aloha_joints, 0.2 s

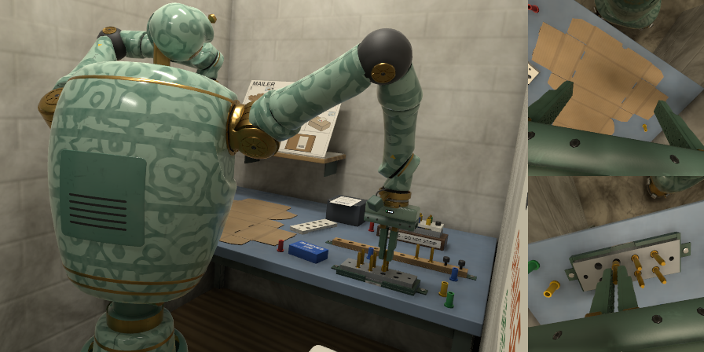R joints 52 135 -88 128 113 -50 20, 150 -546 872, 0 1 -100, 31 95 1, 7. L joints 140 11 -96 108 157 -97 121, 349 -15 1093, 0 0 -100, 0 100 0, 110. Torso joints 257. Base. Camera -804 -456 1203, 96 21 -18, 23 -97 7
[2.452, 0.191, -1.684, 1.883, 2.740, -1.691, 2.112, 1.00, 0.915, 2.361, -1.539, 2.232, 1.978, -0.877, 0.344, 0.06, 0.257, 0.000, 0.000, 0.000]

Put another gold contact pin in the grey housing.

[2.451, 0.190, -1.684, 1.882, 2.740, -1.691, 2.112, 1.00, 0.912, 2.349, -1.548, 2.231, 1.959, -0.864, 0.354, 0.00, 0.257, 0.000, 0.000, 0.000]
